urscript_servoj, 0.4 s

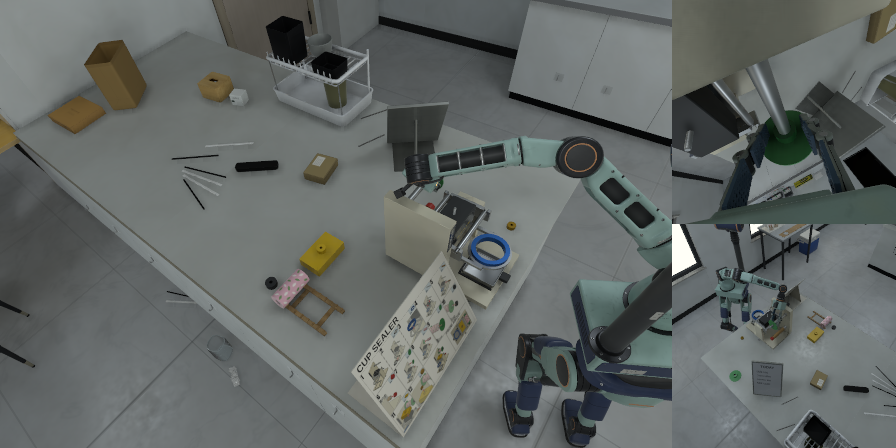R joints -48 57 50 63 102 -87 -47, 402 567 277, 61 -11 -78, 49 83 27, 56. Torso joints 371. Base. Camera -527 616 1243, 60 18 -78, 14 -98 -11
servoj([-0.8368, 0.9949, 0.8643, 1.0947, 1.7731, -1.5120, -0.8184])
rq_move(152)
set_torso([0.371])
set_base([0.000, 0.000, 0.0000])

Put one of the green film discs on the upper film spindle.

servoj([-0.8480, 0.9786, 0.8710, 1.0930, 1.7827, -1.5325, -0.8190])
set_base([0.000, 0.000, -0.0001])
